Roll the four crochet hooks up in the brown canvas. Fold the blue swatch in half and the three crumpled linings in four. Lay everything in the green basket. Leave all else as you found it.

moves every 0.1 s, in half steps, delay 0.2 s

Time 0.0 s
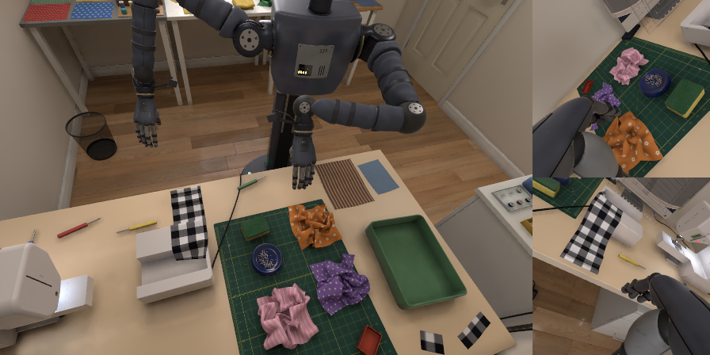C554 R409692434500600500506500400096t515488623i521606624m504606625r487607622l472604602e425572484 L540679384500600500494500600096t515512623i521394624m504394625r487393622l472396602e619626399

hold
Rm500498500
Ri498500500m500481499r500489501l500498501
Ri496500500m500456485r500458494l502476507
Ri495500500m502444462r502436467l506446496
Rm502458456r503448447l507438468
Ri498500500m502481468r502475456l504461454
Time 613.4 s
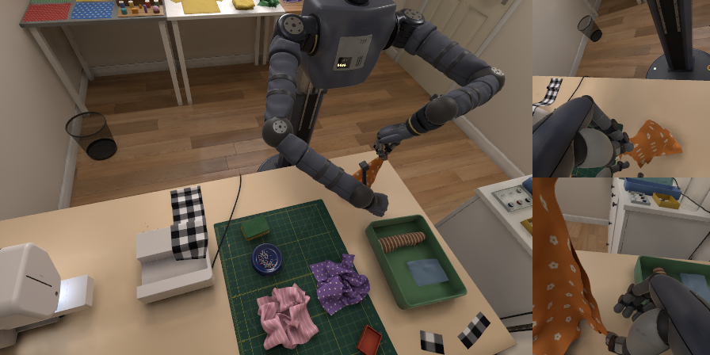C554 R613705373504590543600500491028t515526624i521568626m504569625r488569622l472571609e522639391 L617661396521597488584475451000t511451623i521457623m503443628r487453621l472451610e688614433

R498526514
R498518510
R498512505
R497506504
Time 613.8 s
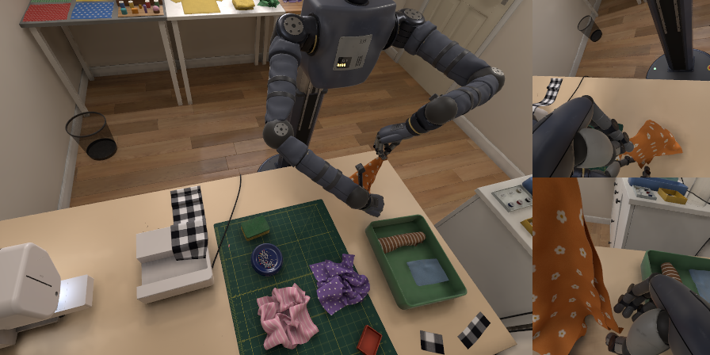C554 R613712377504590543600500491028t515526624i521568626m504569625r488569622l472571609e522643393 L617661396521597488584475451000t511451623i521457623m503443628r487453621l472451610e688614433

hold
hold
hold
hold
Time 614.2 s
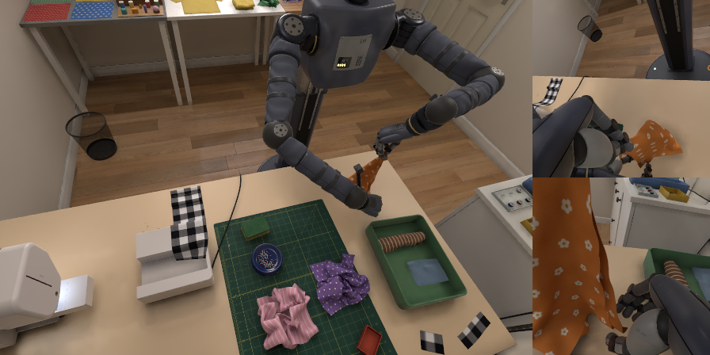C554 R613713377504590543600500491028t515526624i521568626m504569625r488569622l472571609e522644393 L617661396521597488584475451000t511451623i521457623m503443628r487453621l472451610e688614433

Rt500505500i500494500m500496500r500494500l500495500
hold
Rt500505500i500494500m500496500r500494500l500495500
Rt500504500i500494500m500496500r500494500l500494500
Rt500504500i500494500m500496500r500494500l500494500
Rt500504500i500493499m500496500r500494500l501494500
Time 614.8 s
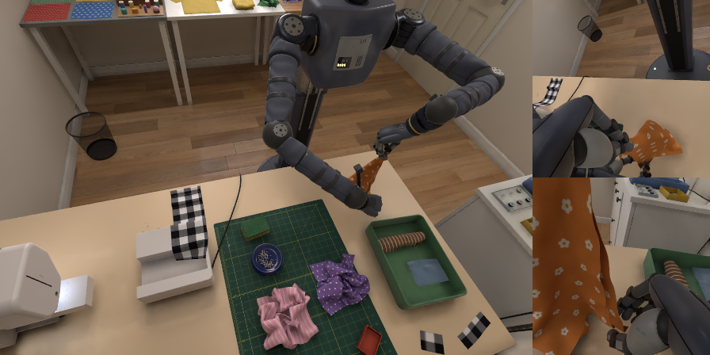C554 R612713377504590543600500491016t515531624i521561626m504564625r488562622l472565610e522644393 L617661396521597488584475451000t511451623i521457623m503443628r487453621l472451610e688614433

Rt500504500i500493499m500496500r500494500l501494500
Rt500504500i500494500m500496500r500494500l500494500
Rt499504500m500496500r500494499l500494500
Rt499505500i500495499m500495500r500494499l500494500
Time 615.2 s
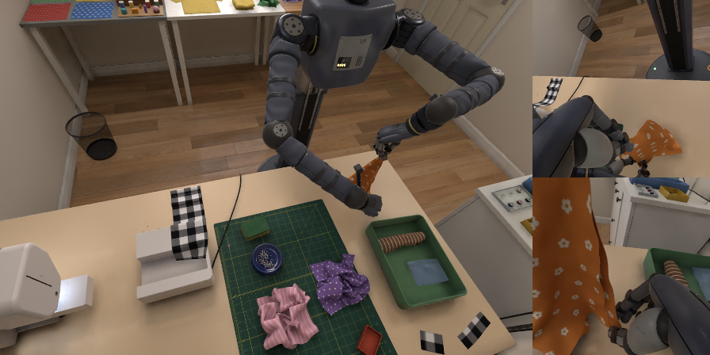C554 R612713377504590542600500491005t516536624i521553625m504559625r488554622l472557610e522644393 L617661396521597488584475451000t511451623i521457623m503443628r487453621l472451610e688614433

Rt500505500i500495498m499495500r500495500l500494500
Rt500506500m499495500
Rt501507499m500495500
Rt501508499m500495500
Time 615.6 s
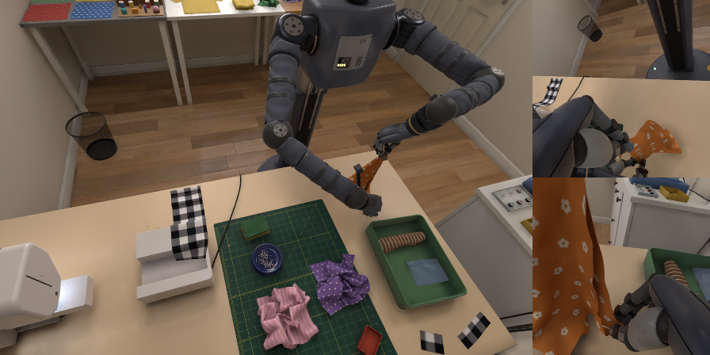C554 R613713377504590543600500491000t514539625i521551626m504553625r488548622l472550610e522644393 L617661396521597488584475451000t511451623i521457623m503443628r487453621l472451610e688614433

Rt501503499i499499500m500495500
Rt501509497i499496499m500499499
Rt503520492i499489496m501496497
Rt504531487i498484493m501494496
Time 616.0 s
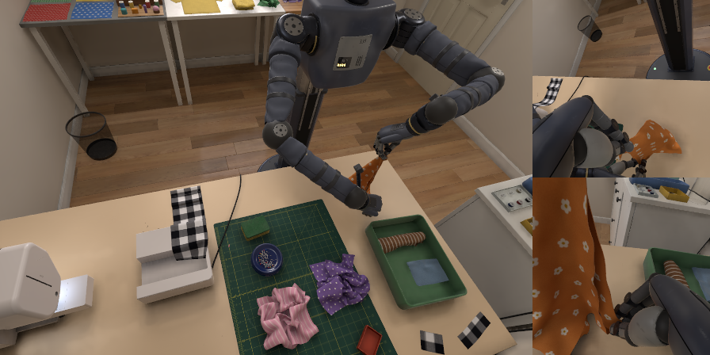C554 R613713377504590543600500491000t514540625i521552626m504549626r488547622l472549610e522644393 L617661396521597488584475451000t511451623i521457623m503443628r487453621l472451610e688614433

Rt504532485i498482492m501492496
Rt505531486
hold
hold
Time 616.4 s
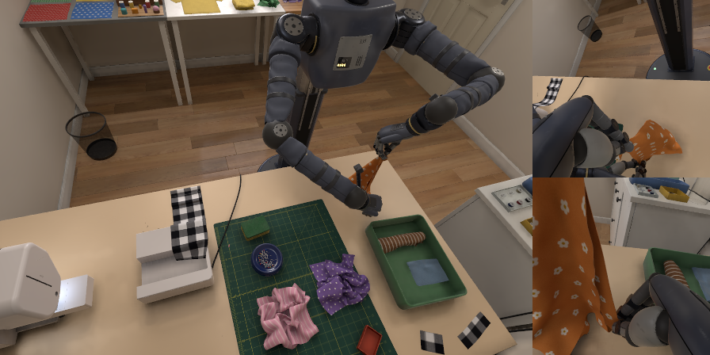C554 R613713377504590543600500491000t513543625i520552626m504550625r488547622l472549610e522644393 L617661396521597488584475451000t511451623i521457623m503443628r487453621l472451610e688614433

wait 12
R497496499500502500500
R493494499500504500500
R487490498499506498500
R483484498499508498500
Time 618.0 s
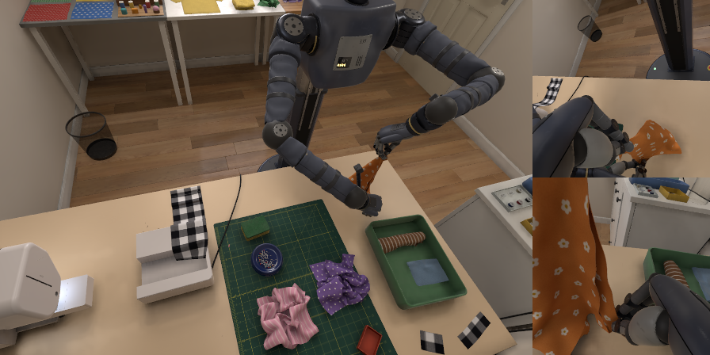C554 R612713377504590543599500490000t514544624i521552626m504550625r488547622l472549610e521643393 L617661396521597488584475451000t511451623i521457623m503443628r487453621l472451610e688614433

R477480499500512500500
R474478498500514500500
R473478496500514500500
R474478498500512500500
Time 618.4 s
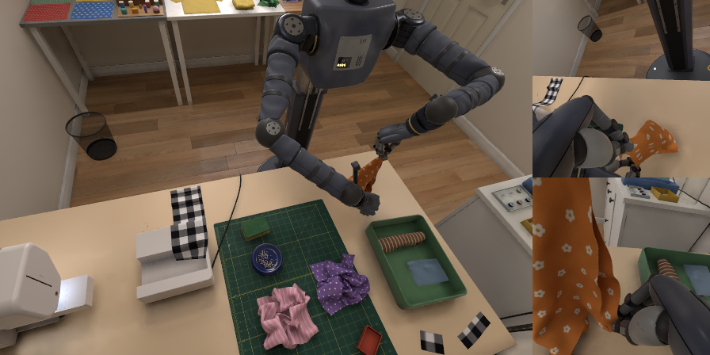C554 R608710377508591542598500483000t514544624i521552626m504550625r488547622l472549610e513641393 L617661396521597488584475451000t511451623i521457623m503443628r487453621l472451610e688614433

R472480499500512500500e463476499
R471480497500514500500
R473478496500514500500
R474478498503512501500
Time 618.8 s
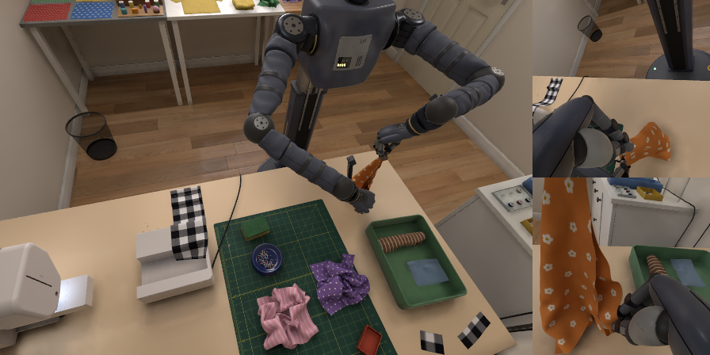C554 R603706376511591541597500474000t514544624i521552626m504550625r488547622l472549610e506638393 L617661396521597488584475451000t511451623i521457623m503443628r487453621l472451610e688614433

R473476496501512502500
R474478498500514500500
R477482499500512500500
R479484499500510500500
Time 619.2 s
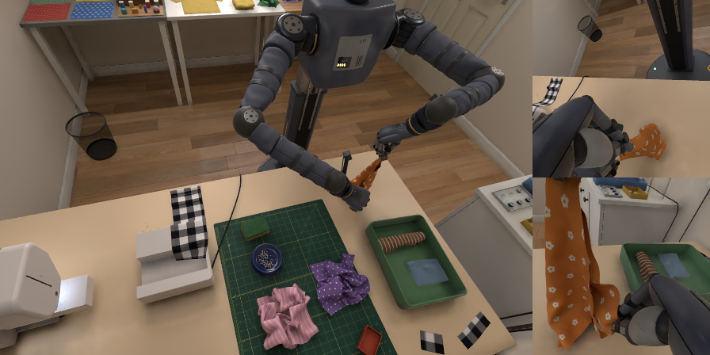C554 R597700375515591539593500464000t514544624i521552626m504550625r488547622l472549610e497632394 L617661396521597488584475451000t511451623i521457623m503443628r487453621l472451610e688614433

R486488498500506500500
R490492498500504500500
hold
hold
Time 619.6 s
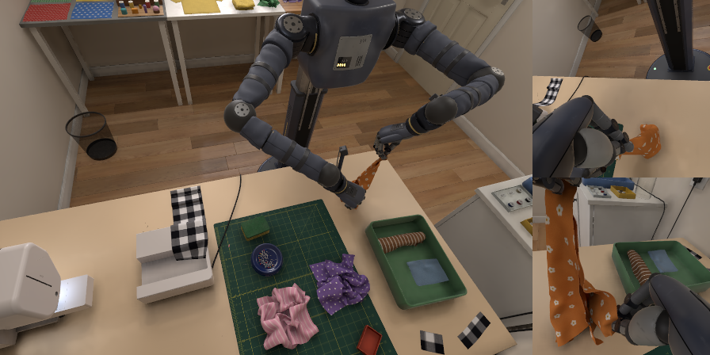C554 R593697375518591538591500458000t514545624i521552626m504550625r488547622l472549610e492630396 L617661396521597488584475451000t511451623i521457623m503443628r487453621l472451610e688614433

hold
hold
hold
hold
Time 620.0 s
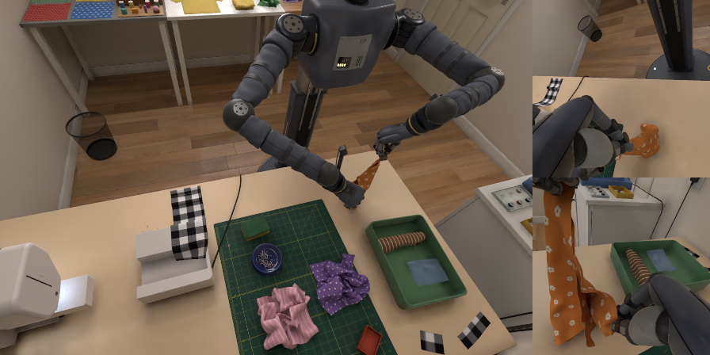C554 R593697375518591538590500457000t514545624i521552626m504550625r488547622l472549610e492630396 L617661396521597488584475451000t511451623i521457623m503443628r487453621l472451610e688614433

hold
R501492506500502500500 L506498503500502500500
R503482510498504501500 L514498509500504500500
R503476514496504502500 L518498513500506500500
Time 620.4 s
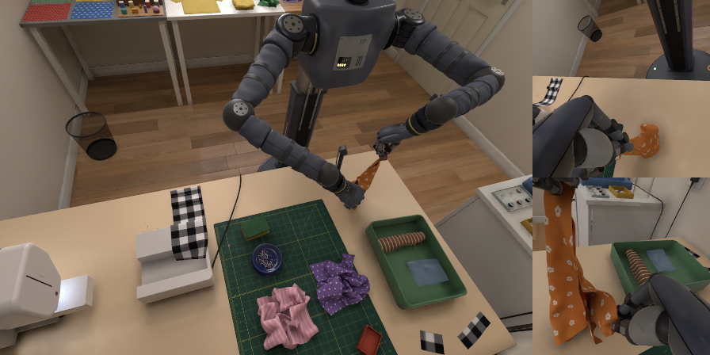C554 R593697375518591538590500457000t514545624i521552626m504550625r488547622l472549610e492629396 L617661396521597488583475451000t511451623i521457623m503443628r487453621l472451610e688614433

R502474517495504503500 L521496514499508498500
R502474517495506503500 L523496513497510499500
R504470516495506503500 L524496512497510499500
R503468519496506505500e494474497 L526496516499510498500
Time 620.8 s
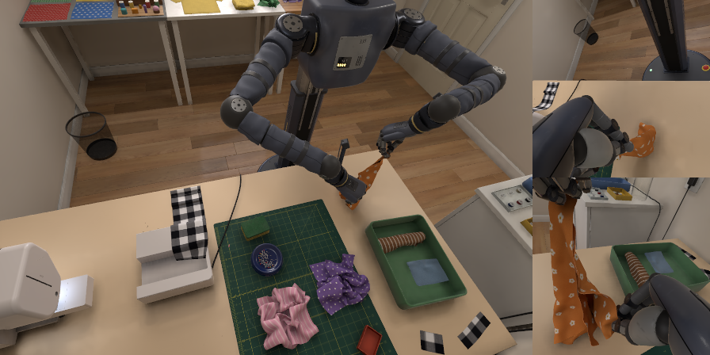C554 R593692378518592535589500454000t514545624i521552626m504550625r488547622l472549610e490625395 L621660398521597486581475447000t511451623i521457623m503443628r487453621l472451610e692614436

R504466521496506505500e494472497 L529496517498510496500
R505464522495508503500e495478498 L529496517498510496500
R503464523495508503500e491480500 L530496518499510498500
R503464523496506505500 L530494518499512498500
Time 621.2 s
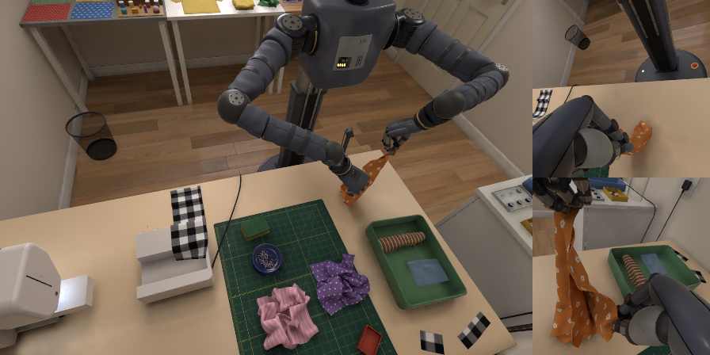C554 R594685381517594531587501450000t514545624i521552626m504550625r488547622l472549610e488620395 L627659401521596482576472441000t511451623i521457623m503443628r487453621l472451610e696613440

R506462524494506505500 L532494517499512498500
R506462524493506504500 L532494517498512496500
R506462524495508503500 L532496517498512496500
R503464523496508505500 L530496518499512498500
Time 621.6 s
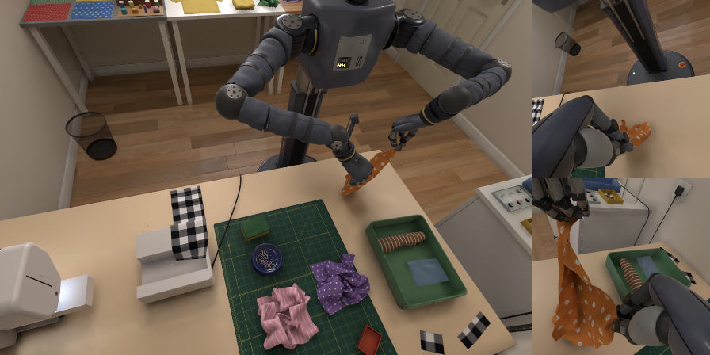C554 R595677386515596525584501445000t514545624i521552626m504550625r488547622l472549610e488617395 L634658405521596480570471435000t511451623i521457623m503443628r487453621l472451610e700612444

R503464523494506505500 L530496518499512498500
R505464522493506504500 L530496518499512498500
R505466522495506503500 L529494517499510498500
R504468521496506505500 L526494516499510498500
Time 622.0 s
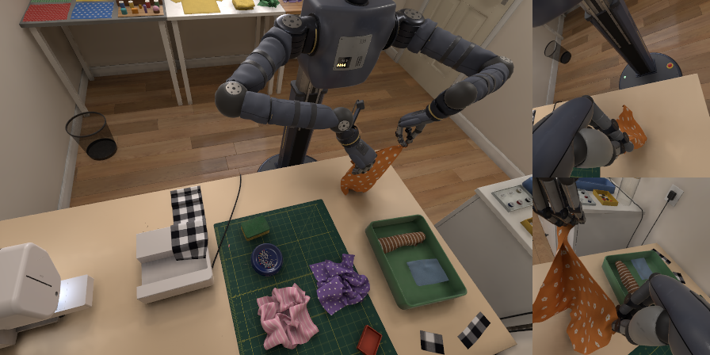C554 R596669391514597520581501441000t514545624i521552626m504550625r488547622l472549610e489614394 L640657408520595476564469429000t511451623i521457623m503443628r487453621l472451610e704612449

R505470518496506505500 L524496515498510496500
R504472516496506502500 L523498513498508496500e511488517
R501476515496504502500 L522496511499508498500
R501478515496504502500 L519496510500508500500
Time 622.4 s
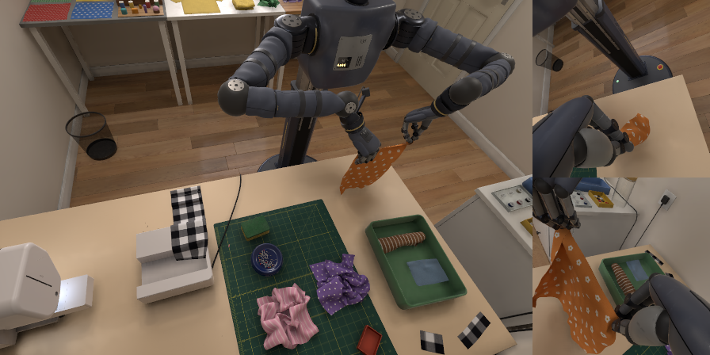C554 R597663395512598516578501437000t514545624i521552626m504550625r488547622l472549610e491612392 L646656411520594474558467425000t511451623i521457623m503443628r487453621l472451610e707611454

R502480512496504502500 L516498510499506498500
R501488506 L510500506
hold
hold
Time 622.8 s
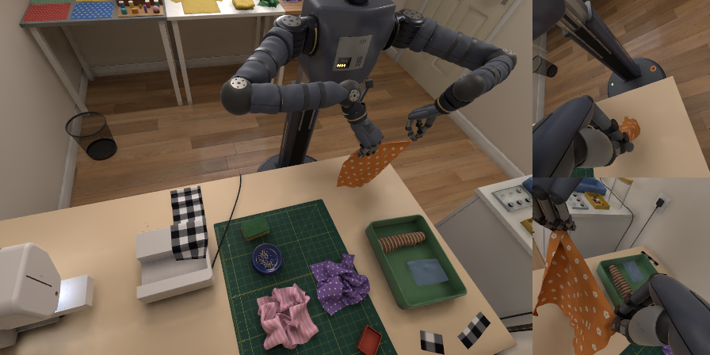C554 R597658398512598513576500435000t514545624i521553626m504550625r488547622l472549610e493610391 L650656413520594472554465423000t511451623i521457623m503443628r487453621l472451610e709610456

hold
hold
hold
hold
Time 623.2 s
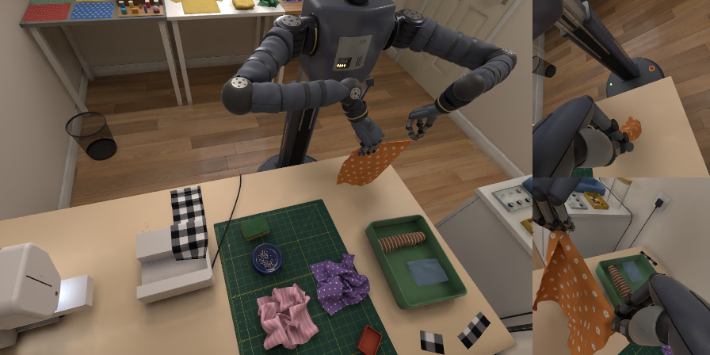C554 R597658398512598513576500435000t514545624i521553626m504550625r488547622l472549610e493610391 L650656413520594472554465423000t511451623i521457623m503443628r487453621l472451610e709610456

hold
hold
hold
hold
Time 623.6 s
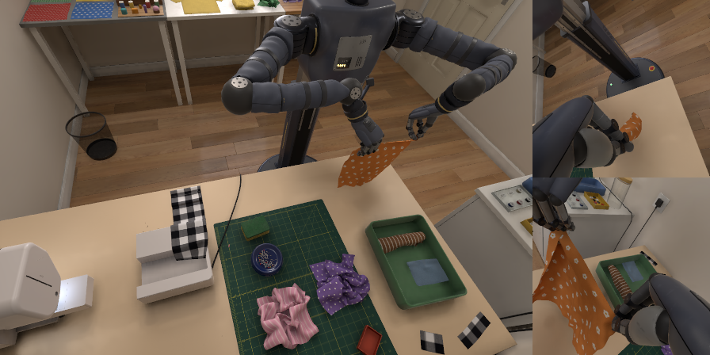C554 R597658398512598513576500435000t514545624i521553626m504550625r488547622l472549610e493610391 L650656413520594472554465423000t511451623i521457623m503443628r487453621l472451610e709610456

hold
hold
hold
hold
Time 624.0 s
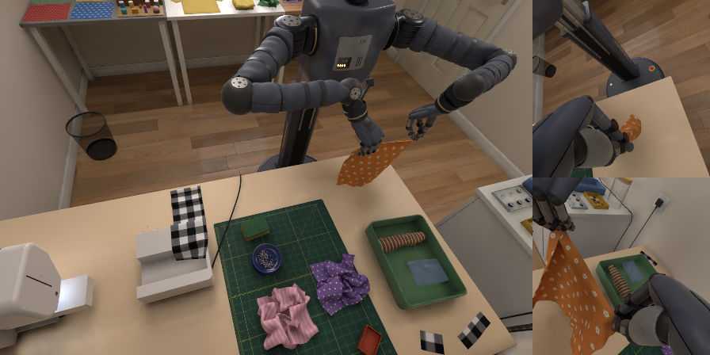C554 R597658398512598513576500435000t514545624i521553626m504550625r488547622l472549610e493610391 L650656413520594472554465423000t511451623i521457623m503443628r487453621l472451610e709610456

hold
hold
hold
hold
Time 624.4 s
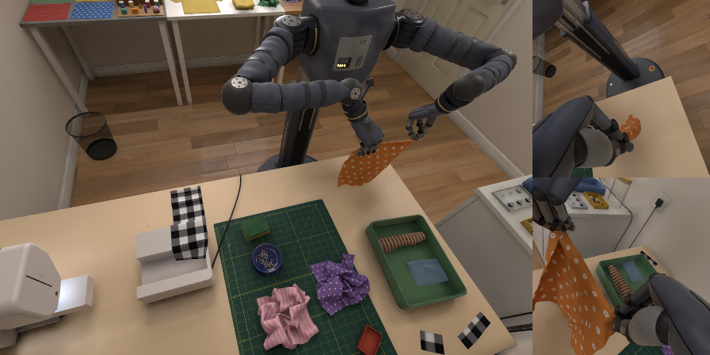C554 R597658398512598513576500435000t514545624i521553626m504550625r488547622l472549610e493610391 L650656413520594472554465423000t511451623i521457623m503443628r487453621l472451610e709610456

hold
hold
hold
hold
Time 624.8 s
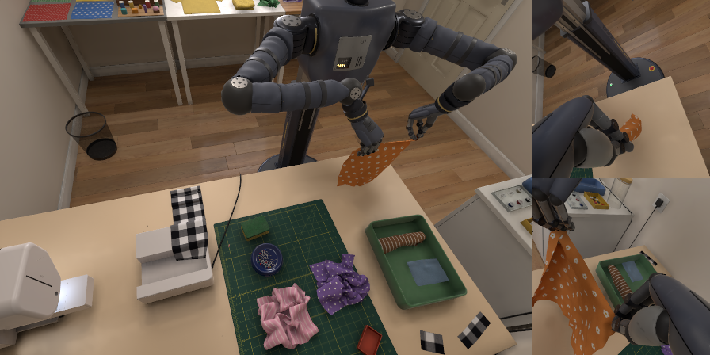C554 R597658398512598513576500435000t514545624i521553626m504550625r488547622l472549610e493610391 L650656413520594472554465423000t511451623i521457623m503443628r487453621l472451610e709610456

hold
hold
R497500511504500503500e499490498 L499500512503500501500
R493500522506498503500 L496500522
R494498528506498503500 L494500528
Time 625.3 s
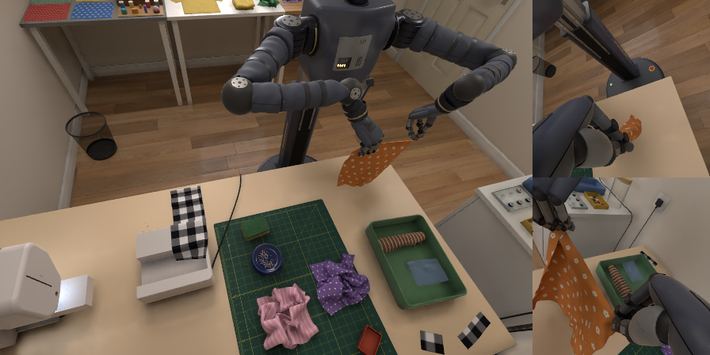C554 R597658398511598514576500435000t514545624i521553626m504550625r488547622l472549610e493610391 L650656414520594472554466423000t511451623i521457623m503443628r487453621l472451610e709610456

R493498531507500505500 L495500530501500502500
R492500531507500505500 L493500531
R492500531509498504500 L493500531503500501500
R491500530510498506500 L494500532503500501500
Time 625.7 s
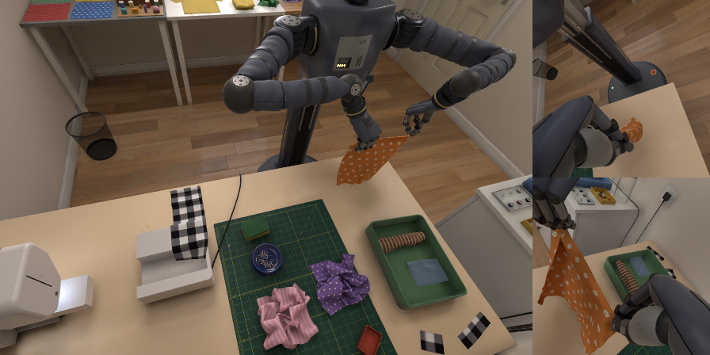C554 R595658405507598519576507436000t514545624i521553626m504550625r488547622l472549610e494608391 L648656420518595473554467422000t511451623i521457623m503443628r487453621l472451610e710610460

R492500531510500506500 L492502533504500503500
R492502533512500505500 L492502533
R490502532512498505500 L492502533503500501500
R492502531513498507500 L492502533505500502500
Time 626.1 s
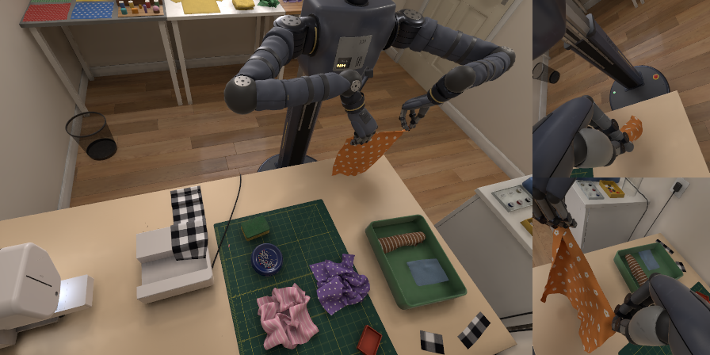C554 R594658411504597526576514437000t514545624i521553626m504550625r488547622l472549610e495608390 L647656426517595475554469422000t511451623i521457623m503443628r487453621l472451610e711611462

R491502530513498507500 L494504532
R492504529513498507500 L495504530504500503500
R492504529513498507500 L495504530504500503500
R493504526513498507500e510494497 L494504528
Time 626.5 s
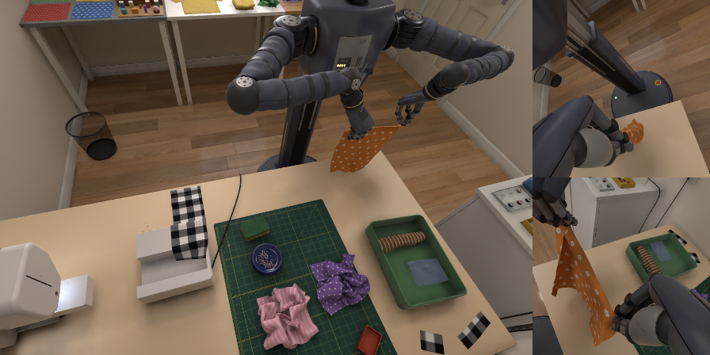C554 R592659419499593536576524440000t514546624i521553626m504550625r488547622l472549610e497608389 L645657434516596477555472421000t511451623i521457623m503443628r487453621l472451610e713612465

R494504523513498507500 L495506525504500503500e504494512
R494504519513500507500 L496506522504500503500e505496513
R494508519510500506500 L495508521504500503500
R494516519507498505500 L494516519
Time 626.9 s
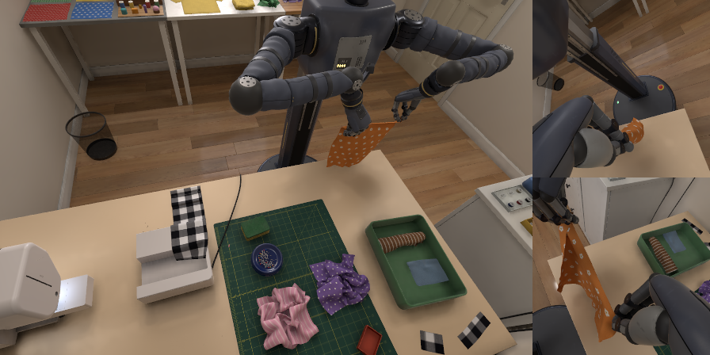C554 R590660425494590544575533443000t514546624i521553626m504550625r488547622l472549610e498607389 L644658439514597479555475420000t511451623i521457623m503443628r487453621l472451610e714611468

R495524516505498504500 L496526518503500501500
R496532513503498505500 L497532515504500503500
R496536513503498505500 L498538513
R497536508 L500538509503500501500
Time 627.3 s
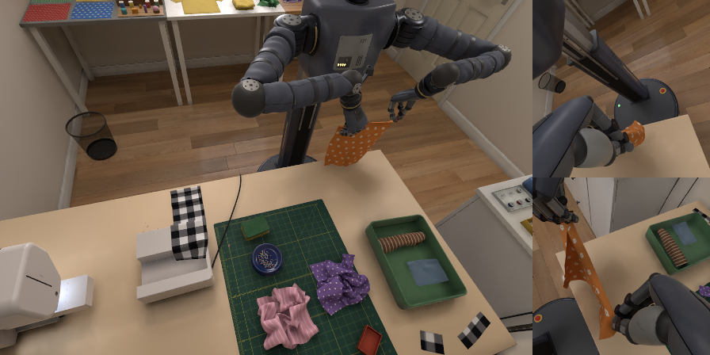C554 R589664428490587548575538446000t514546624i521553626m504550625r488547622l472549610e500610388 L643663443512597481555478420000t511451623i521457623m503443628r487453621l472451610e714614470

R499536503499500503500 L502536504503500501500
R501532493495502503500 L503534494503500501500
R503532485494504501500 L505534484503500501500
R505532475493506499500 L508534476
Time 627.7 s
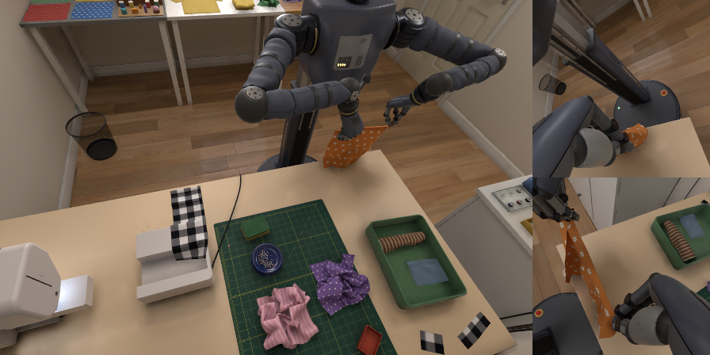C554 R589671429488587547574540446000t514546624i521553626m504550625r488547622l472549610e502614388 L643670444512598483556479420000t511451623i521457623m503443628r487453621l472451610e714617471

R507532469491506500500 L509534470
R507532465491506500500 L509532466501500502500
R509530461491504500500 L510532463
R509530461491504500500 L511532460
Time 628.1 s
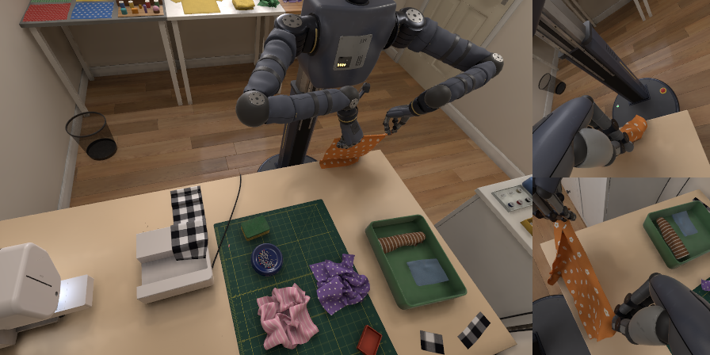C554 R591678423489590543571537440000t514546624i521553626m504550625r488547622l472549610e502618388 L644678438511598485556481419000t511451623i521457623m503443628r487453621l472451610e713621469

R510530463491506500500 L512532462502500499500
R508530464491506500500 L511530465
R508530467491504500500 L510530468501500502500e492506484
R508528471493504499500 L509530470501500502500
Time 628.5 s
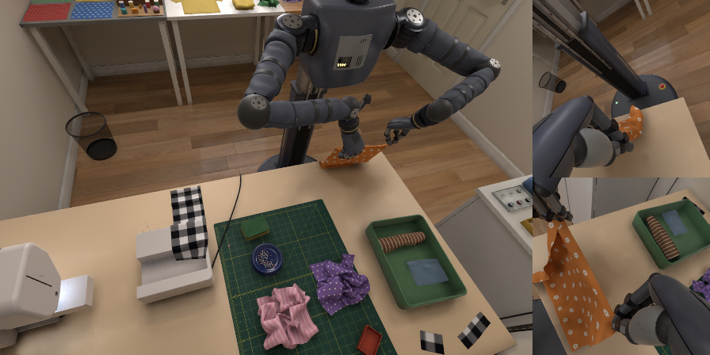C554 R593685415490592538569534436000t514546624i521553626m504550625r488547622l472549610e504620388 L647684430510598486556482419000t511451623i521457623m503443628r487453621l472451610e711624465

R508528471493504499500 L509528470
R506528472493504499500 L508528471
R506526472493504499500e504508500 L509528473500500500500
R506526472492504497500e504506500 L508526476
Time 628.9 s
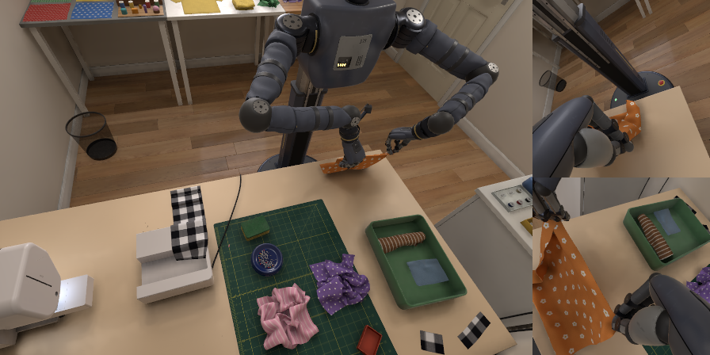C554 R595691409491594534567531432000t515546624i521553626m504550625r488547622l472549610e505623389 L648690423510599486556483419000t511451623i521457623m503443628r487453621l472451610e709626462

R507524474492504497500 L508524476
R505524475493504499500 L508524476502500499500
R505524475 L508524476503500501500
R505524475495502498500 L506522477
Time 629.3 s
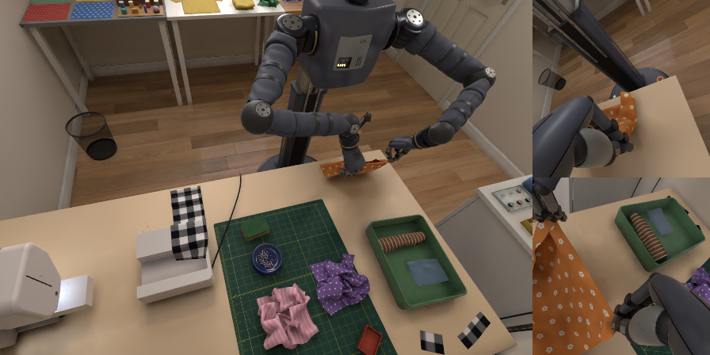C554 R596696404493595529565527429000t515546624i521553626m504550625r488547622l472549610e506625389 L650696418509599487556484419000t511451623i521457623m503443628r487453621l472451610e706628459

R504522478493504499500 L506520477
R505520479493504499500 L507520478
R505518479493504499500 L506520481
R503518480 L506518481500500500500
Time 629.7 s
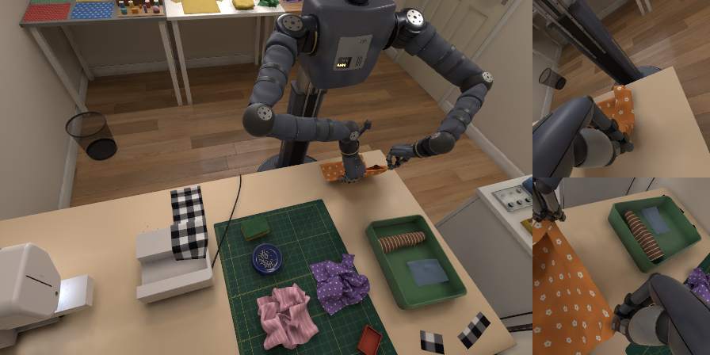C554 R597701399493596526564524427000t515546624i521553626m504550625r488547622l472549610e507628389 L651701413509599488556485419000t511451623i521457623m503443628r487453621l472451610e704631456

R503518480496502500500 L506516481
R504516482496502500500 L505516484
R503514485496502500500 L506516486
R503514485495502498500 L506514486501500502500
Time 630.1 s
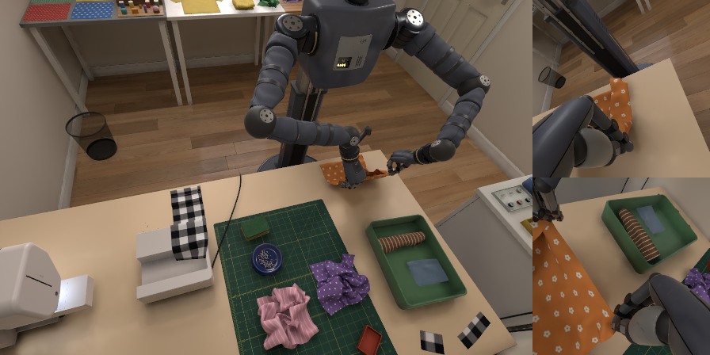C554 R598704395494597523563521425000t515546624i521553626m504550625r488547622l472549610e508630389 L652704409508599488556485419000t511451623i521457623m503443628r487453621l472451610e702633453

R502512487 L502510487
R500508491 L501506493
hold
R500500500500502500500
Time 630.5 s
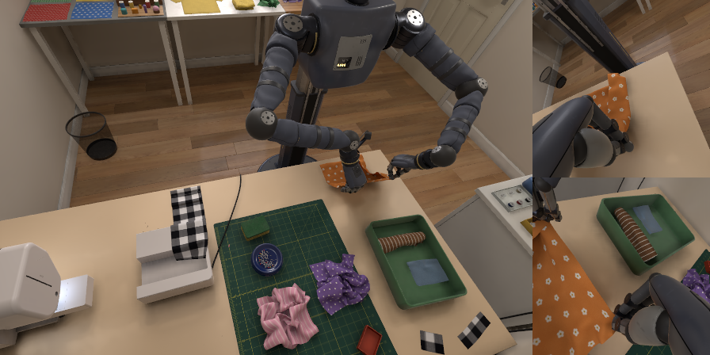C554 R599707392494598520562519424000t515546624i521553626m504550625r488547622l472549610e509631390 L653707406508599489557486419000t511451623i521457623m503443628r487453621l472451610e700634452

hold
hold
R500506496497500499500 L503506494
R502512487497502499500 L505514488
